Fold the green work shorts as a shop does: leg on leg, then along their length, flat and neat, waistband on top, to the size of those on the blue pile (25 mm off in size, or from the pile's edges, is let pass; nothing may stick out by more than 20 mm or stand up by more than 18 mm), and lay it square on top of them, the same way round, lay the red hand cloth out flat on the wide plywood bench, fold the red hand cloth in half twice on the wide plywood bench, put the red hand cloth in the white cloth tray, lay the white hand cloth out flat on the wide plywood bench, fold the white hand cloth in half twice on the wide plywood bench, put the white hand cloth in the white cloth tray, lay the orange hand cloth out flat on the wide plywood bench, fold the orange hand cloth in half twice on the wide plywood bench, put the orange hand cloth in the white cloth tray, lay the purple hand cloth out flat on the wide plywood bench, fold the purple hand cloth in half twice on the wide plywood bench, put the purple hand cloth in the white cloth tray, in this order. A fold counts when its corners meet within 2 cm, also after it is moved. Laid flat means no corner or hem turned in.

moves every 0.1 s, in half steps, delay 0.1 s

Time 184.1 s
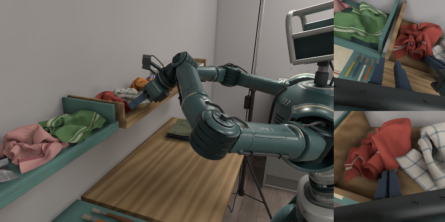C520 R465587497421561498498500600003e567566543 L471574459426564521527500596021e524562377

R500508500500500500495
hold
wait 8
R501504501
R504500502
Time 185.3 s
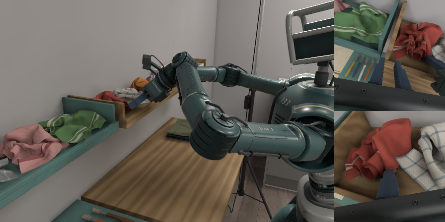C520 R465587497420560498498500600000e567566543 L471574459426564521527500596021e524562377

R507494502
R513486502501500499500
R521478505 L499500501
R527476508500498500500 L498500504
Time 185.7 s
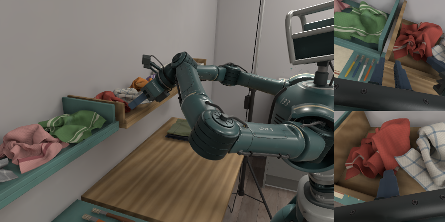C520 R467586497421561498498500600000e568565544 L471574459426564521527500596021e524562377

R533478515500496500500 L497504511500498500500e497492511
R538480520500496500500 L495506518
R540482523500496500500 L495508521500498503500
R539486524500494500500 L492510521
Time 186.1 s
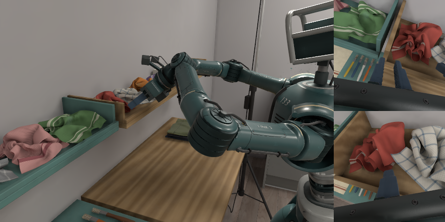C520 R474581500421561497496500600000e572563551 L470574461426564520526500596021e523561380

R536490524500494500500 L488512525500498503500
R533492524499494499500 L485514525501496504500
R523496519499494499500 L488512519
R514500512501496499500 L493508512
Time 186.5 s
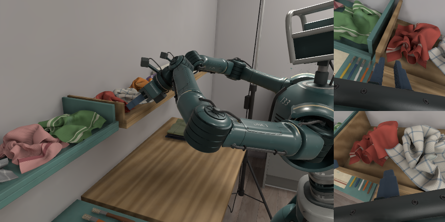C520 R482578506421561493491500600000e578563560 L468577467424562519524500597021e521561385

R507500504 L496504507501500501500
hold
hold
hold
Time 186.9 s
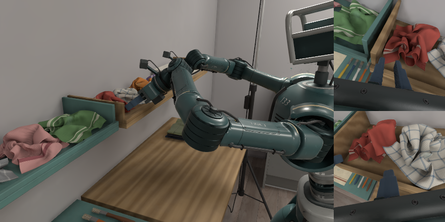C520 R484578507421561492489499599000e579563562 L467578468423561519524500597021e520562386

L500502500499500499503
L496504501
L493506504499498496500
L491506505500498494500
L491506505500498494504
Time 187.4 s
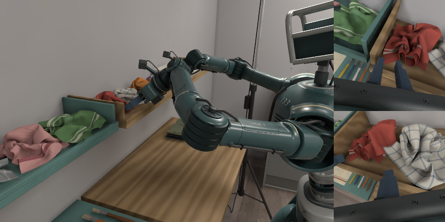C520 R484578507421561492489499599000e579563562 L466579469424563518523500597024e520562387

L493506504499500496500
L493506504497500494500
L493506504497498494500
L493508504499498496500
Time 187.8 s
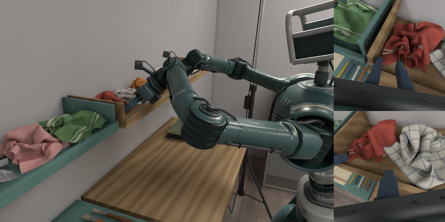C520 R484578507421561492490499599000e579563562 L464580470427566517522500597028e519562389

L493508504500498494500
L491506503499498493500
L491506503497498494500
L493506504499500496500
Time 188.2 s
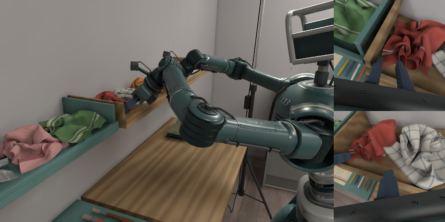C520 R484578507421561492489499599000e579563562 L462582470430570515521500598028e519562392

L493506504500500497500
L491506503
L491508503499500499500
L490508504
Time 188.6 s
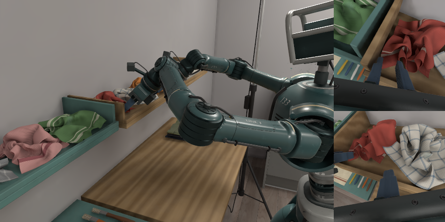C520 R484578507421561492489499599000e579563562 L461583471431571514520500598028e518562394

L491506503500500497500
L493506501
L493508501
L490508501499500499500
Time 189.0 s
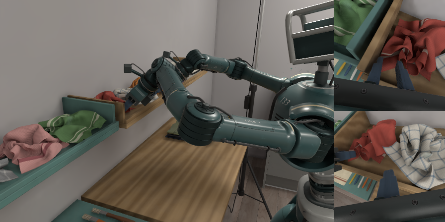C520 R484578507421561492489499599000e579563562 L459585472433573514520500598028e518563395

L490508501500500497500
L493506501500500497500
L494504500
L497504500499500499500
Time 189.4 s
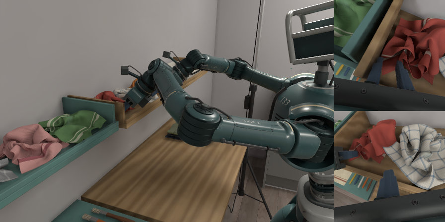C520 R484578507421561492489499599000e579563562 L457586472434574514520500598028e518563396

hold
hold
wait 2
L500504500
L500508500
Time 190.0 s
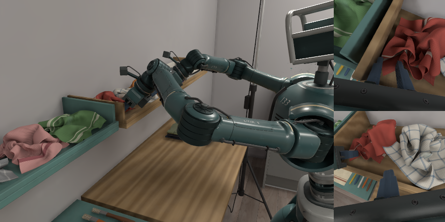C520 R484578507421561492489499599000e579563562 L456587472434574513520501598028e517563396

L499508499
L500510500
L500512500
L499512499500500497497
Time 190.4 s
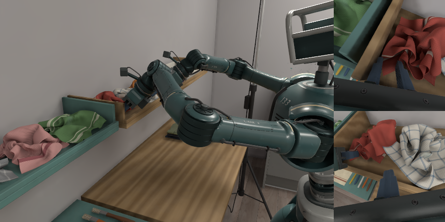C520 R484578507421561492489499599000e579563562 L457588472434574514520500598028e517564396

hold
hold
L500514500499500499500
L500512500499500499496
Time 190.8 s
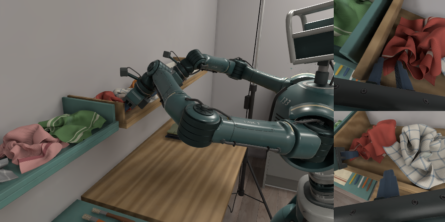C520 R484578507421561492489499599000e579563562 L457588472434574514520500598025e517564396

hold
hold
hold
L497512500497500497496
hold
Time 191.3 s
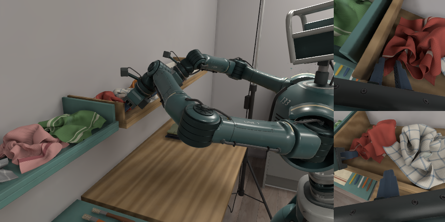C520 R484578507421561492489499599000e579563562 L457588472434573514521500598022e517564396

hold
hold
L500512500500500497497
hold
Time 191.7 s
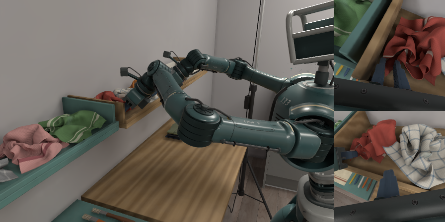C520 R484578507421561492489499599000e579563562 L457588472434574514521500598015e517564396

L499512499499500499497
hold
hold
hold
L497512500500498497497
